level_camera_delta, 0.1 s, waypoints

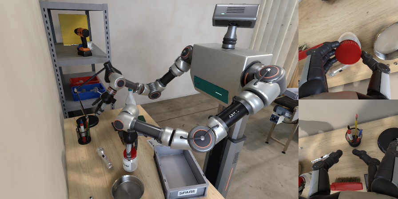R -309 554 946, -56 77 -32, -35 13 93, 24, tips 0 -24 145, 23 101 131, 0 18 146, -23 103 129. L -82 653 716, 0 100 1, -7 1 -100, 61, tips 0 40 145, 23 -30 145, 0 -39 146, -23 -33 146. Base. Camera 757, 1 43 90, 100 -3 0

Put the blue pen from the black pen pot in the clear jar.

R452497521508516489501t500502501i500502498m500502501r500500501 L500509498499432499486t500475495i500506500m500515499r500511498 B500500500
